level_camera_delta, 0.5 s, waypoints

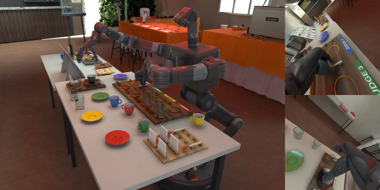R -354 396 1451, 0 100 0, -89 0 -45, 96, tips 15 -12 123, 21 106 124, 4 106 125, -13 107 122, -28 104 102. L 8 578 1487, -3 100 4, 51 5 -86, 0, tips 15 -37 125, 16 -57 126, 6 -44 67, -10 -41 59, -22 -40 54. Base. Camera 622, 1 40 91, 100 -1 0

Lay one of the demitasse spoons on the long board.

R500500500 L503481492500500500507t500508500i499493500m500500501r500501501l500500501
